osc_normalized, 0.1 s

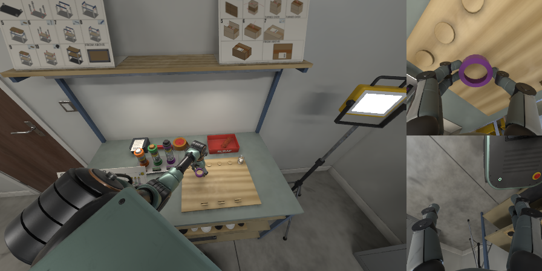R 74 -278 641, 14 -4 -99, 5 100 -4, 126, tips 0 -75 146, 12 74 147, -12 74 147. L 501 347 915, 1 0 -100, -9 -100 0, 50, tips 0 38 145, 12 -30 147, -12 -30 146. Base. Head 35 43. Camera 120 47 1699, 59 42 -69, 57 -82 0

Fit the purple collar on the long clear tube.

[0.000, 0.000, 0.000, 0.000, 0.000, 0.000, -1.00, 0.000, 0.000, 0.000, 0.000, 0.000, 0.000, 0.000, 0.000, 0.000, -0.007, 0.074, 0.130, -0.024, 0.002, -0.001, 0.44, 0.000, 0.000, 0.000, 0.000, 0.000, 0.000, 0.000, 0.000, 0.000, 0.000, 0.000, 0.000, 0.000, 0.000]
